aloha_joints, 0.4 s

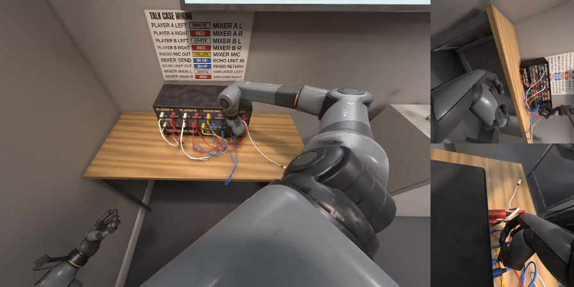R joints 27 81 -40 94 -103 87 7, 474 -405 897, 47 0 -88, -86 -23 -45, 0, tips 15 39 107, 24 53 109, 6 45 64, -14 43 57. L joints -1 53 -47 76 -9 54 158, 424 201 825, -11 -97 19, -85 19 49, 12, tips 17 -26 108, 26 -66 109, 6 -44 75, -13 -40 67. Torso joints 696. Base. Head -35 52. Camera 111 -43 1444, 50 -36 -79, -58 -82 0
[-0.019, 0.933, -0.823, 1.331, -0.156, 0.949, 2.751, 0.13, 0.017, -0.026, 0.108, 0.026, -0.066, 0.109, 0.006, -0.044, 0.075, -0.013, -0.040, 0.067, 0.480, 1.410, -0.702, 1.649, -1.795, 1.522, 0.130, 0.00, 0.015, 0.039, 0.107, 0.024, 0.053, 0.109, 0.006, 0.045, 0.064, -0.014, 0.043, 0.057, 0.696, 0.000, 0.000, 0.000, -0.616, 0.909]

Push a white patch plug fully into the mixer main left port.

[-0.018, 0.932, -0.824, 1.331, -0.156, 0.947, 2.752, 0.13, 0.017, -0.026, 0.107, 0.026, -0.067, 0.109, 0.006, -0.044, 0.075, -0.013, -0.040, 0.067, 0.477, 1.415, -0.701, 1.657, -1.788, 1.523, 0.129, 0.15, 0.017, 0.025, 0.108, 0.026, 0.068, 0.109, 0.006, 0.044, 0.074, -0.013, 0.041, 0.066, 0.696, 0.000, 0.000, 0.000, -0.616, 0.909]
